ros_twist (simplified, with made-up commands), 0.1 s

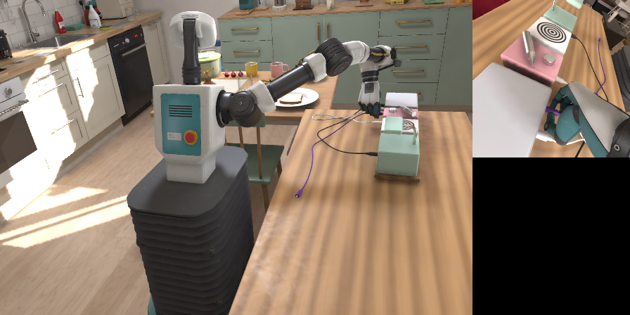R 453 -602 827, 18 -23 -96, -97 12 -21, 0, tips 17 36 105, 19 57 107, 7 45 63, -10 43 56, -22 42 51. Base. Camera -1057 -579 1468, 82 32 -47, 31 -95 -10

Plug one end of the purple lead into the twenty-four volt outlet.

twist: {linear: {x: 0.000, y: -0.003, z: 0.000}, angular: {x: 0.01, y: 0.01, z: -0.12}}
gripper: {position: 0.000}
thumb: {thumb_x: 0.000, thumb_y: 0.000, thumb_z: 0.000}
index: {index_x: 0.000, index_y: 0.000, index_z: 0.000}
middle: {middle_x: 0.000, middle_y: 0.000, middle_z: 0.000}
ring: {ring_x: 0.000, ring_y: 0.000, ring_z: 0.000}
little: {little_x: 0.000, little_y: 0.000, little_z: 0.000}
cmd_vel: {linear: {x: 0.000, y: 0.000}, angular: {z: 0.00}}
